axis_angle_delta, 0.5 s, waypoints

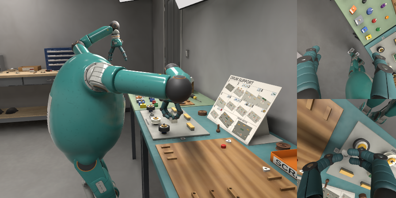R 339 -202 99, -1 2 -100, -42 91 2, 11, tips 0 -16 130, 12 10 132, -12 13 130. L 249 542 348, 5 2 -100, 65 -76 2, 126, tips 0 75 145, 12 -74 147, -12 -74 147. Base. Camera -123 -1192 469, 32 92 -24, 94 -34 -2

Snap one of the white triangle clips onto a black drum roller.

right position: -1.8 5.0 -2.6; rotation: 0.00 0.00 -1.00 3.0; gripper: 0.0; thumb: 0.0 0.5 -0.2; index: 0.0 -0.5 -0.3; middle: 0.0 -0.3 -0.2
left position: 0.0 0.0 0.0
base: 0.0 0.0 0.0
